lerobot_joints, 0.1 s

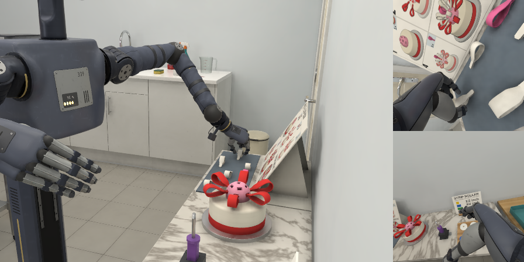R joints 50 97 -48 111 130 -39 21, 480 -343 320, 7 76 -64, 100 -9 0, 96, tips 15 -12 123, 21 106 124, 4 106 125, -13 107 122, -28 104 102. L joints -24 97 -20 105 18 -45 70, 401 610 31, -11 48 -87, -98 -22 0, 16, tips 15 -25 124, 15 -69 125, 6 -43 74, -10 -40 66, -21 -39 60. Torso joints 702. Base. Camera 928 -715 545, -47 84 -29, 87 49 2
{"right_j1.pos": 49.7, "right_j2.pos": 97.5, "right_j3.pos": -47.8, "right_j4.pos": 111.1, "right_j5.pos": 130.2, "right_j6.pos": -39.0, "right_j7.pos": 21.5, "right_grip.pos": 100, "right_thumb_x.pos": 15.0, "right_thumb_y.pos": -12.1, "right_thumb_z.pos": 123.0, "right_index_x.pos": 21.1, "right_index_y.pos": 105.7, "right_index_z.pos": 124.2, "right_middle_x.pos": 4.0, "right_middle_y.pos": 106.4, "right_middle_z.pos": 125.3, "right_ring_x.pos": -12.5, "right_ring_y.pos": 106.7, "right_ring_z.pos": 121.6, "right_little_x.pos": -28.1, "right_little_y.pos": 104.4, "right_little_z.pos": 102.2, "left_j1.pos": -24.0, "left_j2.pos": 96.9, "left_j3.pos": -19.8, "left_j4.pos": 104.9, "left_j5.pos": 17.8, "left_j6.pos": -44.6, "left_j7.pos": 69.6, "left_grip.pos": 17, "left_thumb_x.pos": 15.2, "left_thumb_y.pos": -25.1, "left_thumb_z.pos": 124.2, "left_index_x.pos": 15.3, "left_index_y.pos": -68.6, "left_index_z.pos": 125.2, "left_middle_x.pos": 6.1, "left_middle_y.pos": -43.5, "left_middle_z.pos": 74.0, "left_ring_x.pos": -9.6, "left_ring_y.pos": -40.1, "left_ring_z.pos": 66.4, "left_little_x.pos": -21.3, "left_little_y.pos": -39.1, "left_little_z.pos": 59.8, "t1.pos": 702.1, "forward.pos": 0.0, "left.pos": 0.0, "turn_left.pos": 0.0}

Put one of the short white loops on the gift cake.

{"right_j1.pos": 49.7, "right_j2.pos": 97.5, "right_j3.pos": -47.9, "right_j4.pos": 110.9, "right_j5.pos": 130.4, "right_j6.pos": -39.0, "right_j7.pos": 21.2, "right_grip.pos": 100, "right_thumb_x.pos": 14.9, "right_thumb_y.pos": -12.0, "right_thumb_z.pos": 123.1, "right_index_x.pos": 21.1, "right_index_y.pos": 105.6, "right_index_z.pos": 124.3, "right_middle_x.pos": 3.9, "right_middle_y.pos": 106.3, "right_middle_z.pos": 125.3, "right_ring_x.pos": -12.6, "right_ring_y.pos": 106.7, "right_ring_z.pos": 121.6, "right_little_x.pos": -28.2, "right_little_y.pos": 104.3, "right_little_z.pos": 102.2, "left_j1.pos": -24.5, "left_j2.pos": 93.3, "left_j3.pos": -17.5, "left_j4.pos": 104.0, "left_j5.pos": 17.1, "left_j6.pos": -46.0, "left_j7.pos": 66.7, "left_grip.pos": 16, "left_thumb_x.pos": 15.1, "left_thumb_y.pos": -25.0, "left_thumb_z.pos": 124.2, "left_index_x.pos": 15.0, "left_index_y.pos": -68.6, "left_index_z.pos": 125.2, "left_middle_x.pos": 6.0, "left_middle_y.pos": -43.7, "left_middle_z.pos": 74.8, "left_ring_x.pos": -9.6, "left_ring_y.pos": -40.1, "left_ring_z.pos": 66.5, "left_little_x.pos": -21.1, "left_little_y.pos": -39.2, "left_little_z.pos": 59.8, "t1.pos": 702.3, "forward.pos": 0.0, "left.pos": 0.1, "turn_left.pos": 0.0}
